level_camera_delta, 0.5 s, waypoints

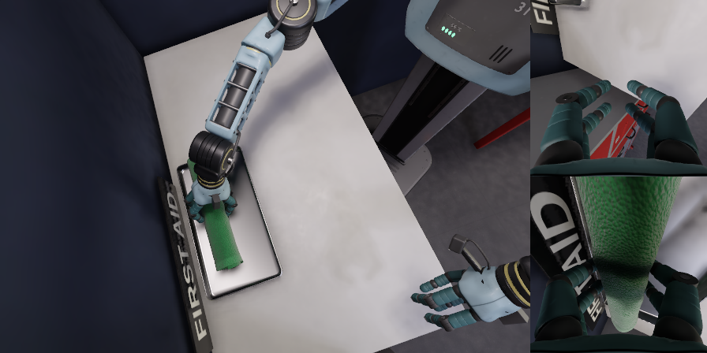R -214 650 119, -28 90 -35, 88 38 29, 50, tips 19 -29 130, 19 37 131, -19 39 131, -19 -28 131. L 244 558 -76, -50 82 -28, 71 58 40, 20, tips 19 19 132, 19 -18 131, -19 -18 131, -19 18 131. Base. Camera 716, -10 95 30, 99 11 0

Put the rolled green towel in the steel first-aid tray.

R543528515506500484485t500515496i500475495m500473495r500526492 L500500501499500501501t500501500i500500500m500500500r500500500 B500500500
